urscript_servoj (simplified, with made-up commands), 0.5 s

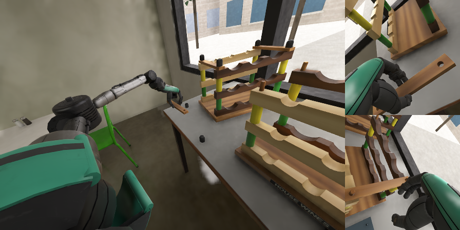R joints 148 68 -96 106 105 -82 16, 496 -247 1112, 1 -1 -100, 90 43 0, 41, tips 14 19 125, 24 75 125, 6 74 125, -10 40 66, -21 39 60. L joints 116 85 -103 72 111 -56 -33, 548 574 857, 1 0 -100, -97 24 -1, 23, tips 16 -28 124, 24 -66 125, 7 -65 125, -10 -40 61, -21 -40 55. Torso joints 148. Base. Head 50 24. Camera 173 71 1204, 46 70 -55, 74 -64 -19
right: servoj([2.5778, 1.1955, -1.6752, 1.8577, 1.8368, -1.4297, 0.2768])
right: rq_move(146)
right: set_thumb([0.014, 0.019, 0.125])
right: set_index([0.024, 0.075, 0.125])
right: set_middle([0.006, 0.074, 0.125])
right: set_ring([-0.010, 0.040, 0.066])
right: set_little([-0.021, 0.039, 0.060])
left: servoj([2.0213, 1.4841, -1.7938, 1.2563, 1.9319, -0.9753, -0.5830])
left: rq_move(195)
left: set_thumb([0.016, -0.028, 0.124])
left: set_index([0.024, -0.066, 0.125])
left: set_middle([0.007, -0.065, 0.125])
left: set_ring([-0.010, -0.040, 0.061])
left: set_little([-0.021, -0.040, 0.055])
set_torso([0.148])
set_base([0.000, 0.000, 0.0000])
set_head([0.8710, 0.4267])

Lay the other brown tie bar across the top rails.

right: set_thumb([0.015, 0.018, 0.124])
right: set_middle([0.006, 0.075, 0.125])
right: set_little([-0.021, 0.039, 0.059])
left: servoj([2.0316, 1.4789, -1.7786, 1.2472, 1.9247, -1.0067, -0.5748])
left: rq_move(233)
left: set_thumb([0.016, -0.043, 0.119])
left: set_index([0.023, -0.059, 0.124])
left: set_middle([0.006, -0.056, 0.122])
left: set_ring([-0.009, -0.041, 0.057])
left: set_little([-0.021, -0.040, 0.052])
set_base([0.000, 0.000, 0.0005])
